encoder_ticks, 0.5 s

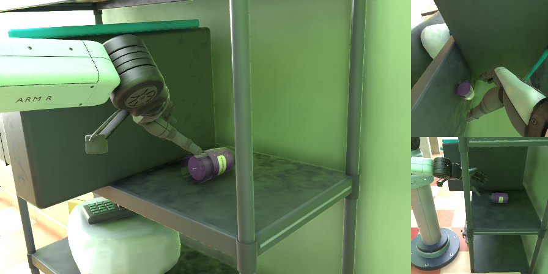R joints 50 91 83 107 -43 40 -116, 482 213 109, 48 53 -70, -68 73 9, 95, tips 15 -8 124, 21 102 125, 4 102 125, -13 103 122, -28 101 104. Camera 659 -498 316, -17 95 -27, 99 16 -5
2616,3078,2994,3266,1555,2507,728,95,15,-8,124,21,102,125,4,102,125,-13,103,122,-28,101,104

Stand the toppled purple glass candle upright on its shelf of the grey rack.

2571,3171,3016,3214,1548,2579,567,95,15,-8,124,21,102,126,4,102,125,-13,103,122,-28,101,104
